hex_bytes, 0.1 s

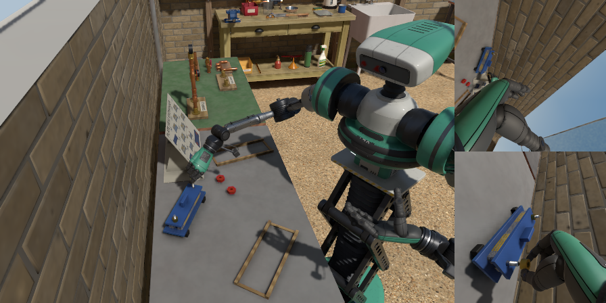R -162 907 1082, -55 83 10, -22 -3 -97, 6, tips 15 32 124, 15 62 125, 6 45 63, -10 43 56, -22 42 51. L 337 580 596, -45 -77 46, 84 -54 -8, 96, tips 15 12 123, 21 -106 124, 4 -106 125, -13 -107 122, -28 -104 102. Base. Camera 1028, -1 58 81, 100 2 0

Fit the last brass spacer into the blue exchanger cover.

80780180C800800800FFF800800800800800800800800800800800800800800800800800800800800800000800800800800800800800800800800800800800800800800800800
